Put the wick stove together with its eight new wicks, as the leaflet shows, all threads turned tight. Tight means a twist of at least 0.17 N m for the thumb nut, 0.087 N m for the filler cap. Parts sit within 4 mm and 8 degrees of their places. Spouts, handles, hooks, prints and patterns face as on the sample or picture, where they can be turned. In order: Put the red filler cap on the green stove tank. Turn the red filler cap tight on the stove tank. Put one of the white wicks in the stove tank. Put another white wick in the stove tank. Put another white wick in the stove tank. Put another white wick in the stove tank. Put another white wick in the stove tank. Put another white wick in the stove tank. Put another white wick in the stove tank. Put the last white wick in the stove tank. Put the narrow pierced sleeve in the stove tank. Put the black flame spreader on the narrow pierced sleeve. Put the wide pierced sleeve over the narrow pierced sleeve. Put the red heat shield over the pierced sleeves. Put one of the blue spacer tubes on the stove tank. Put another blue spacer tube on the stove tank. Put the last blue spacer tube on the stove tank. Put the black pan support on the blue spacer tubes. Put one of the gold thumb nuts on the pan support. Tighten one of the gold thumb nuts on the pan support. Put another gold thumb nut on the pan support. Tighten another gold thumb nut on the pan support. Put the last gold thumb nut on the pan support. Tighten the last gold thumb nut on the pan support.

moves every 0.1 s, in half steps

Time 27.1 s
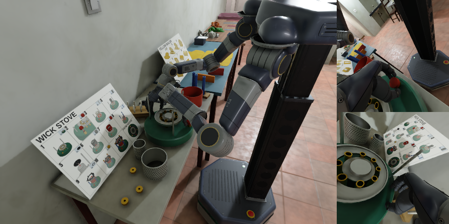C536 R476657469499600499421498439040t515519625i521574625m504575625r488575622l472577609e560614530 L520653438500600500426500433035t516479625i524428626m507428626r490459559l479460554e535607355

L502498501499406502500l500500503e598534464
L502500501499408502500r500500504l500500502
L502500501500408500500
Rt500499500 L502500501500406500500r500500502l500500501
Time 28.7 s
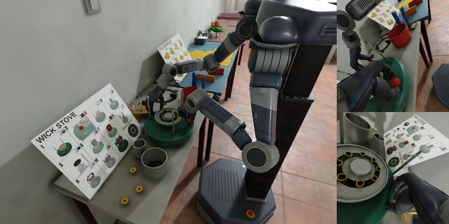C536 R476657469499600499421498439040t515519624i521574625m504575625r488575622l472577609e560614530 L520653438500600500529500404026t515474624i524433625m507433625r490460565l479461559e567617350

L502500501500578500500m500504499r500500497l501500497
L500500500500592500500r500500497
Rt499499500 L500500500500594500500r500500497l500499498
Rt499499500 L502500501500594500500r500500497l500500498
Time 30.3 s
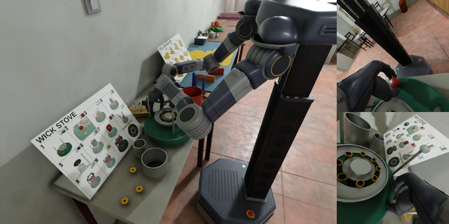C536 R476657469499600499421498439040t515519624i521574625m504575625r488575622l472577609e560614530 L520653438500600500400500494026t515474624i524433625m507433625r490458556l478458551e517598369

L500500500500486500500t501502500i500498500m500498500
L502500501500480500500t501503500i500497500m500497500
L502500501500452500500e532516463
L501500498500422500500t500501500i500498500m500497500r500500502l500500501
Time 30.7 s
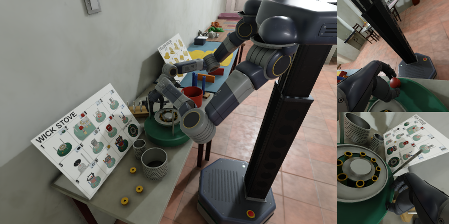C536 R476657469499600499421498439040t515519624i521574625m504575625r488575622l472577609e560614530 L520653438500600500402500479032t516477624i524430625m507430625r490459557l478458552e521600365

L501500498500408500500r500501504l500500503e577536436
L502500501500406500500t499501500i500499500l501502505
L502500501500408500500r500500506l501501503
L502500501500408500500r500500504l501502504
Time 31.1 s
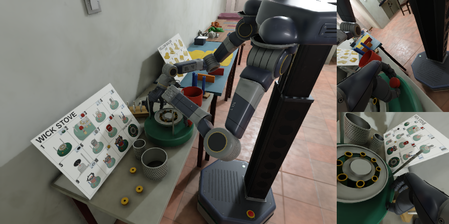C536 R476657469499600499421498439040t515519625i521574625m504575625r488575622l472577609e560614530 L520653438500600500446500416035t515478624i524429625m507428625r490460562l478460556e540609352

L500500500499406502500r500499503e603532474
L500500500499406502500r500500502l500501503
L502500501500406500500
Rt500499500 L502498501500412500500
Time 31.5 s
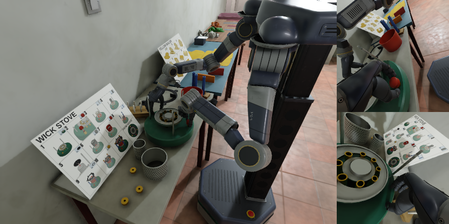C536 R476657469499600499421498439040t515519625i521574625m504575625r488575622l472577609e560614530 L520653438500600500516500401035t515478624i524429625m507428625r490460566l478461559e564616349

L499498502500446500500
hold
hold
L499500497
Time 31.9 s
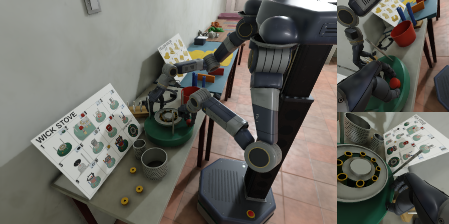C536 R476657469499600499421498439040t515519624i521574625m504575625r488575622l472577609e560614530 L520653438500600500538500408035t515478624i524429625m507428625r490460566l478461560e570618351

L501500498500500500500
hold
hold
L500500500500504500500t500496500i500504500m500505500
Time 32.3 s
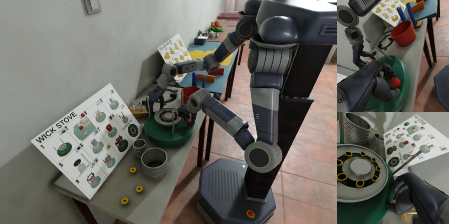C536 R476657469499600499421498439040t515519624i521574625m504575625r488575622l472577609e560614530 L520653438500600500539500408035t515478624i524429625m507428625r490460566l478461560e570618350

L500500500500508500500t500495500i500505500
L500500500500508500500i500505500m500505500
L502500501500508500500t500501500i500502500m500502500
L502500501500510500500t500496499i500502499m499502499l501500499
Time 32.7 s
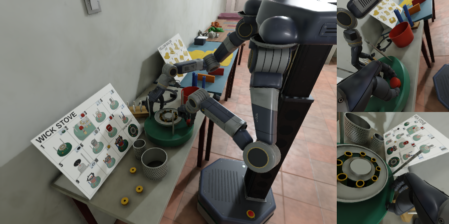C536 R476657469499600499421498439040t515519624i521574625m504575625r488575622l472577609e560614530 L520653438500600500533500406028t515475625i524433626m507433626r490460566l478461560e568617350

L502500501500516500500t501491498i499504499m499503498r500500497l501500497
L503502499498546499500t501490498i499505499m500504498e457490496
Rt499499501 L503500499498578499500m500504499r500500497l501500497
L500500500500592500500i500506499m500505499r500500497l501500497
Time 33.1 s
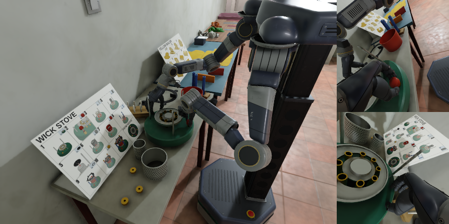C536 R476657469499600499421498439040t515519624i521574625m504575625r488575622l472577609e560614530 L520653438500600499498499400025t515473624i523433625m506433625r490460563l479461557e558614349

L500500500500594500500
L502498501500594500500r500500497l500500498
L502500501500594500500t500492498r500500497l500500498
L500500500500594500500
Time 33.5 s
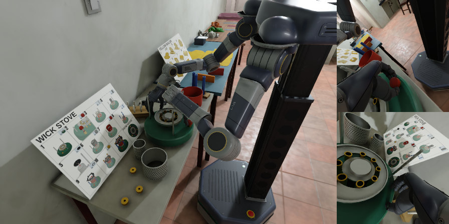C536 R476657469499600499421498439040t515519625i521574625m504575625r488575622l472577609e560614530 L520653438500600500432500426025t515473624i524434626m506434625r491460559l479461553e535606354

L500498500500592500500
Rt499499500 L502498501500592500500t501492498r499499498l500499499e421458563
L502500501500588500500
L500498500500554500500
